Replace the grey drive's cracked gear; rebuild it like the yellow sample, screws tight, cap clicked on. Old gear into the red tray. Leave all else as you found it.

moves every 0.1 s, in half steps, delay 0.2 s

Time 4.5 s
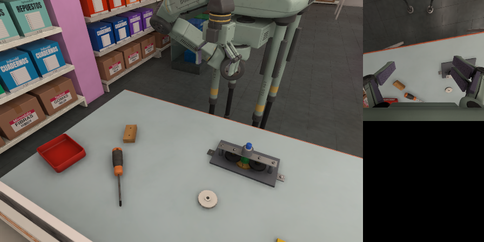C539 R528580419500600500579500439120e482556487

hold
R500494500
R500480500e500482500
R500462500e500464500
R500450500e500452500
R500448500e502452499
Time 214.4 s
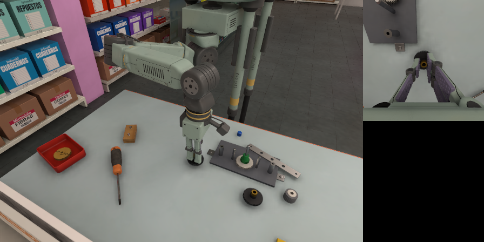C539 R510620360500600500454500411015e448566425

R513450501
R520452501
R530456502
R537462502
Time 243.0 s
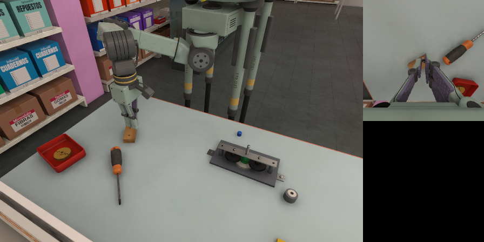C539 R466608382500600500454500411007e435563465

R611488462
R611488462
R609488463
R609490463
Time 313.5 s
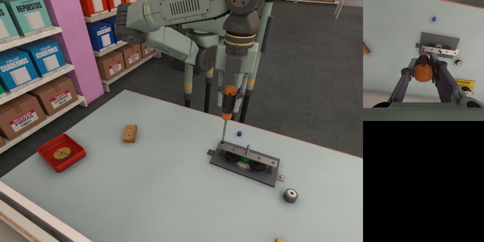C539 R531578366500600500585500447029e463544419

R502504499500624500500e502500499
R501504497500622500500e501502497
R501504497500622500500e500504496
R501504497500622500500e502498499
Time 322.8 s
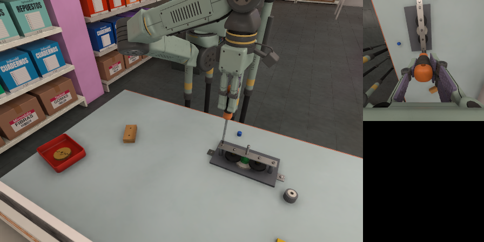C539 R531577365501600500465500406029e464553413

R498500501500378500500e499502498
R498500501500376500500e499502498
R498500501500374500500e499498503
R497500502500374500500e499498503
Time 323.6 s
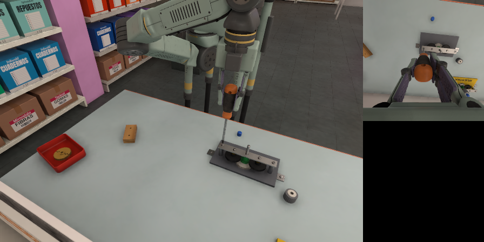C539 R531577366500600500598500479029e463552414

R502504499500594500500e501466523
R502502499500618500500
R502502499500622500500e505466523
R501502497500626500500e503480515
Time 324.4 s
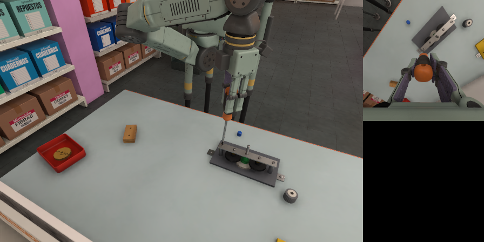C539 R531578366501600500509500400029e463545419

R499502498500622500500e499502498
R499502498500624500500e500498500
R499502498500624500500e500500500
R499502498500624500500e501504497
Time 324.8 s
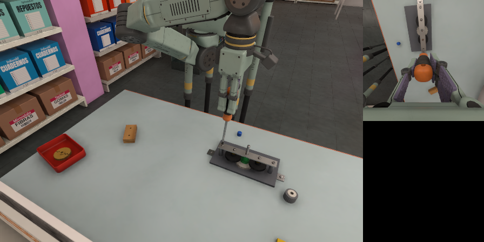C539 R531578365501600500429500429029e463545419

R499502498500624500500e500502500
R499502498500626500500e499498503
R498502501500624500500e497502499
R498502501500622500500e497504499
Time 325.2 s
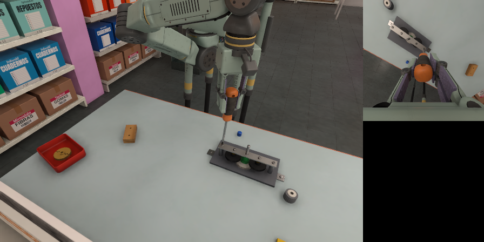C539 R531578365500600499401500510029e463544419

R498502501500626500500e499498503
R497502499500626500500e498500501
R498502501500624500500e499494506
R498502501500626500500e503480515
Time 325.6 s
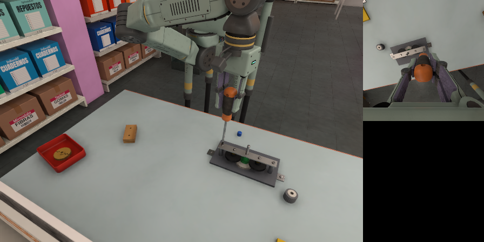C539 R530578365500600499444500583029e463544419

R500502500500614500500e504474521
R500502500500576500500e503486512
R500502500500530500500
hold
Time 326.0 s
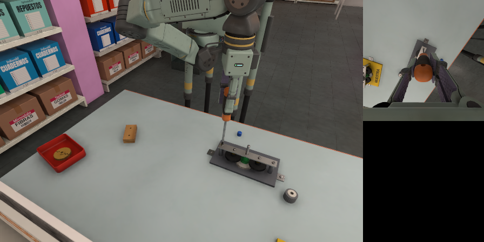C539 R530578366500600500523500597029e464541422

hold
R500496500
R500490500500492500500
R502490499500450500500
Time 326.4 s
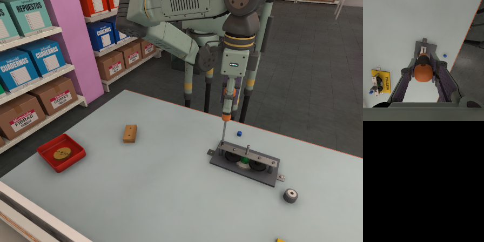C539 R530578366500600500529500596029e464541422

R502494499500404500500
R501500497500382500500e492554462
R501500497500376500500
R503500498500376500500e498542471
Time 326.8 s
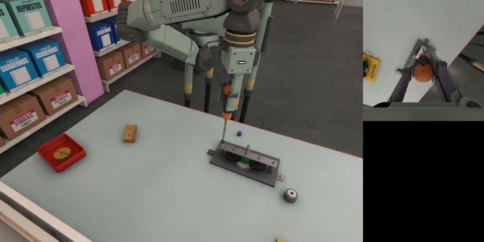C539 R530577365500600500475500597029e463547417

R503500498500376500500e501522483
R502500499500378500500e500506496
R503500501500376500500e500502500
R503500501500378500500e500500500
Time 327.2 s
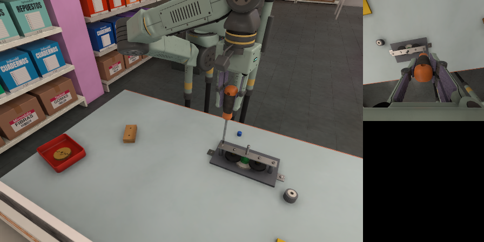C539 R531577365500600500409500541029e463552413

R503500501500376500500e500494504
R501500502500376500500e500500500
R501498502500380500500e499504498
R501498502500376500500e498500501
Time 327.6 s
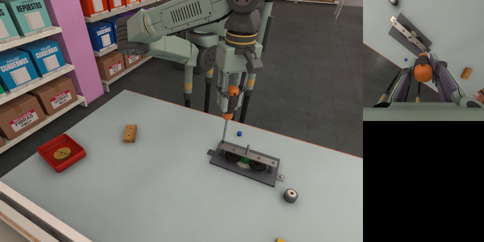C539 R531577365500600500410500457029e464552413

R501500502500374500500e499504498
R499500503500376500500e498502501
R499500503500378500500e499496503
R499500503500378500500e499498503
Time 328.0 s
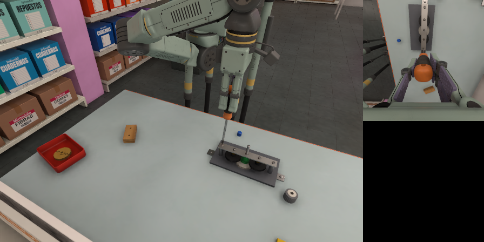C539 R531577366501600500476500403029e463553413

R499500503500376500500e499498503
R498500501500376500500e500494504
R498498501500376500500e501502497
R498498501500378500500e501502497
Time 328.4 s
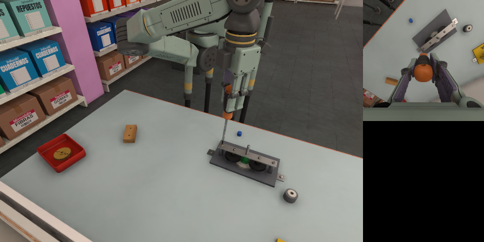C539 R531577366500600500560500420029e463552414

R498502501501382502500e499502498
R498508501501426502500
R500512500500476500500e495502503
R500510500500544500500e496482517
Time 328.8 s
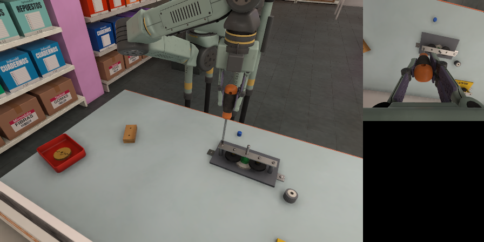C539 R531578366500600501598501482029e463553413

R500504500500594500500e500460529
R502502499500620500500
R502502499501624502500e504468521
R501502497501626502500e503488508
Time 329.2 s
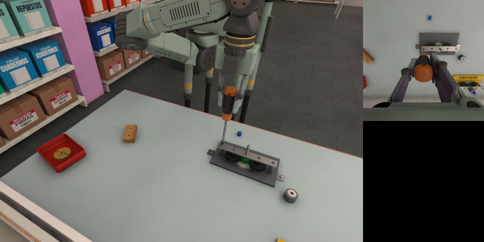C539 R531578366501600500577500436029e463547418

R501502497500624500500e502494503
R501502497500622500500e500500500
R501502497501622502500e501504497
R501502497501624502500e500498500
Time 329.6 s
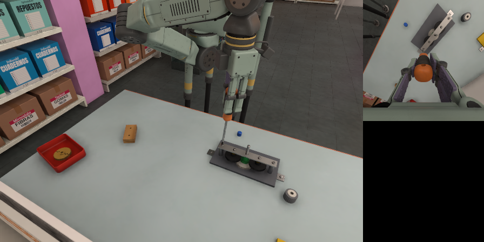C539 R531578366501600500499500400029e463545419

R499502498500624500500e498498501
R499502498500624500500e497504499
R499502498500622500500e500502500
R499502498500624500500e501498502
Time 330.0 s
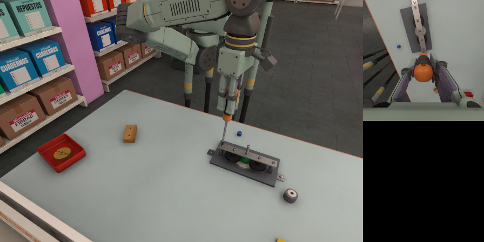C539 R531579365501600499422500437029e463545419

R499502498500622500500e499502498
R497502499500624500500e499504498
R497502499500626500500e499498503
R498502501500624500500e498502501
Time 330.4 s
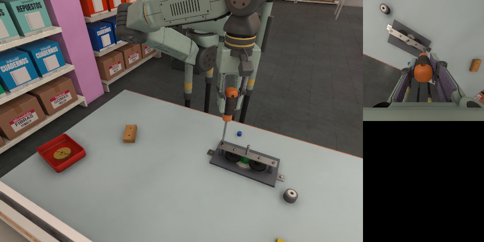C539 R531579365500600499402500520029e463545419

R498502501500626500500e499504498
R498502501500624500500e498500501
R498502501500622500500e500486512
R500502500500624500500e501488509
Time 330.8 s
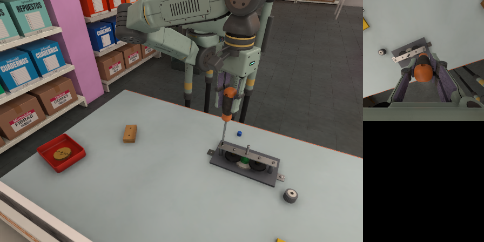C539 R530579365500600499453500588029e463545419

R500502500500616500500e502488511
R500502500500576500500
R500502500499530498500
hold
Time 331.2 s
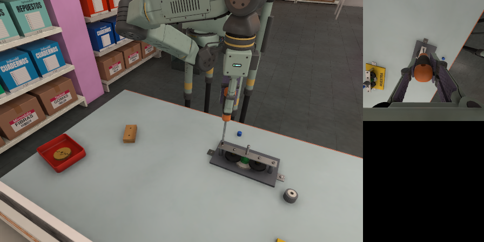C539 R530579366499600500527500596029e464542421

hold
R499496498
R500490500500490500500
R502490499500450500500
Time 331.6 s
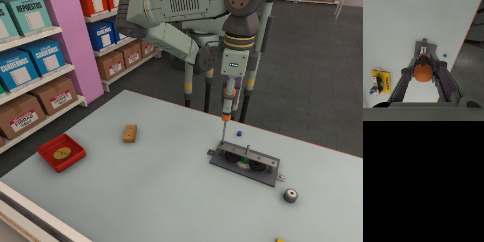C539 R530579366500600500529500596029e464541422

R502496499498406501500
R501500497500382500500e494554461
R501500497500376500500
R503500498500378500500e501532476
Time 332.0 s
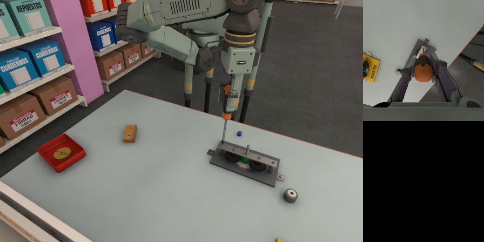C539 R530577365500600499474501597029e463548417

R502500499500376500500e502520484
R503500501500376500500e501504494
R503500501500378500500e501496502
R503500501500378500500e502500499
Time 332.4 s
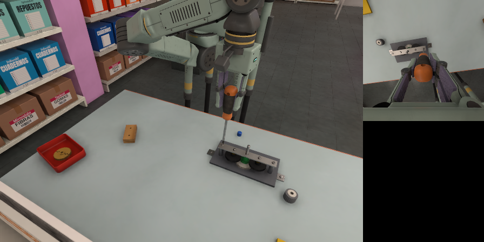C539 R531577365500600500409501542029e463553413

R503498501500376500500e500502500
R501498502500376500500e500498500
R501500502500378500500e500500500
R501500502500376500500e499496503
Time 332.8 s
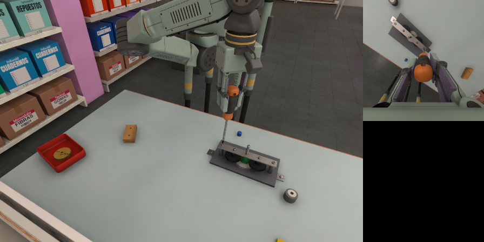C539 R531577365500600500410500457029e463552413

R501500502500378500500e500502500
R499498503500374500500e499502498
R499500503500376500500e499498503
R499500503500378500500e499494506
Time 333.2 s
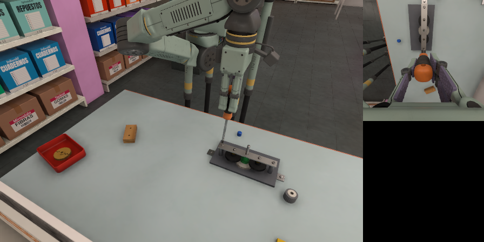C539 R531577366501600500477500403029e463553413

R499500503500376500500e500502500
R498498501500376500500e501502497
R498500501500378500500e499502498
R498500501500376500500e498500501
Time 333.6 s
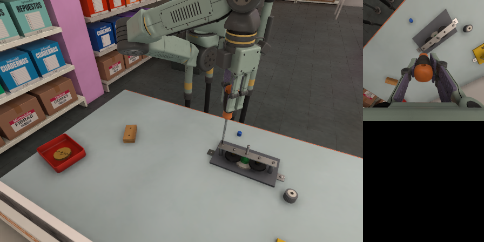C539 R531577366500600500560500420029e463553413

R497502499500386500500e500490507
R497506499500424500500e498490508
R498510501500478500500
R500510500500542500500
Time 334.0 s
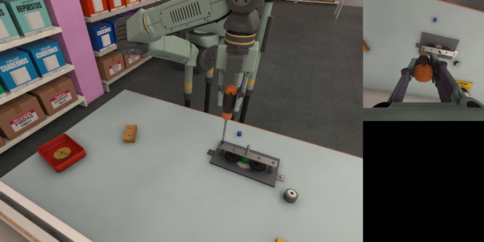C539 R531578366500600500598500482029e463551414

R502506499500594500500e500474519
R502502499501622502500
R502502499501624502500e505470518
R502502499500624500500e503482512
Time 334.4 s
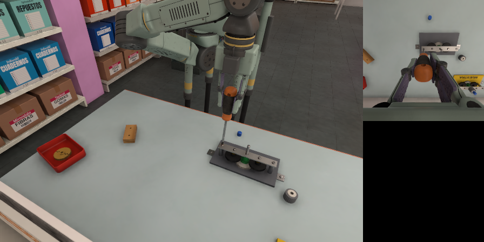C539 R531579366501600500576500435029e463547418

R502502499500624500500e502496503
R501502497501624502500e501504497
R501502497501624502500e501502497
R499502498500626500500e500498500
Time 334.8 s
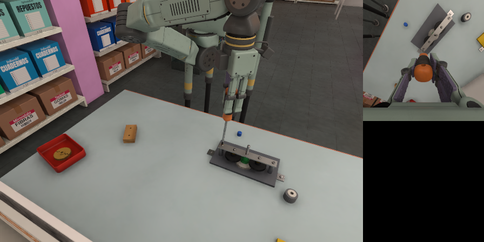C539 R531579366501600500499500400029e463545419

R499502498500626500500e499502498
R499502498500624500500e501502497
R499502498501624502500e503496501
R499502498500624500500e500500500
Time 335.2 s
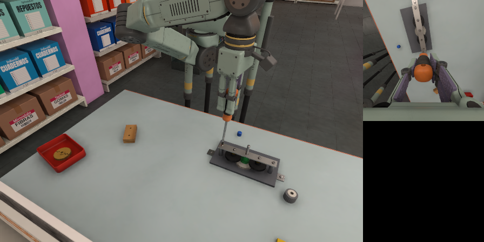C539 R531579365501600499422500437029e463545419

R499502498500622500500e499504498
R499502498500624500500e500500500
R499502498500626500500e501498502
R497502499500624500500e497504499
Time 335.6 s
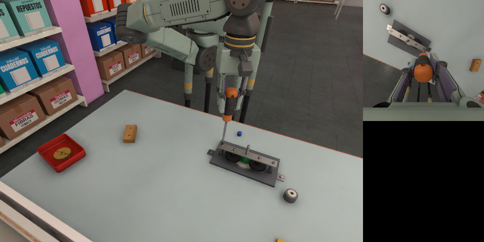C539 R531579365500600499402500521029e463545419

R498502501500622500500e498502501
R498502501500624500500e498498504
R498502501500626500500e500492507
R498502501500622500500e499488510
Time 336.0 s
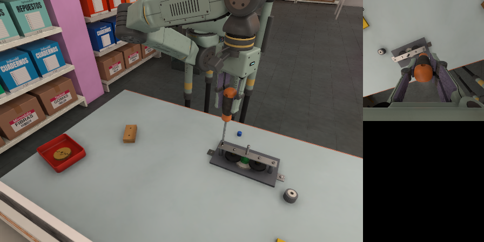C539 R530579365500600500454500589029e463544419

R500502500500618500500e501488509
R500502500500576500500
hold
hold
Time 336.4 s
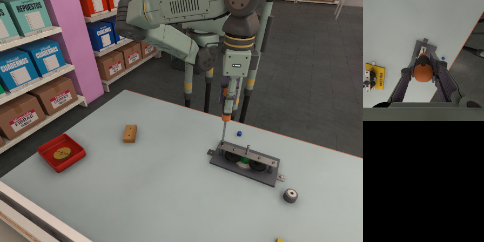C539 R530579366499600500527500596029e464542421

hold
R500496500
R500490500498492501500
R502490499498450501500
R502494499500406500500e494544468
